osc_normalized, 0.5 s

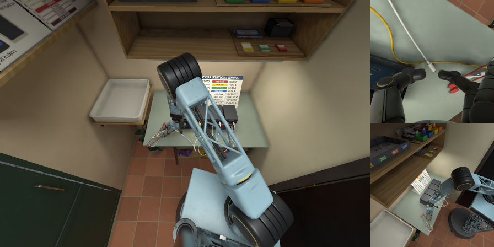R 538 457 35, 8 11 -99, -59 81 4, 26, tips 0 -26 158, 30 125 157, 0 23 160, -30 123 159. Base. Camera 8 224 1000, 53 16 -83, 28 -96 0

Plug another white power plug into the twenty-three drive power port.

[0.016, 0.011, -0.080, 0.002, -0.012, 0.014, 0.66, 0.000, 0.000, 0.000, 0.000, 0.000, 0.000, 0.000, 0.000, 0.000, 0.000, 0.000, 0.000, 0.000, 0.000, 0.000]
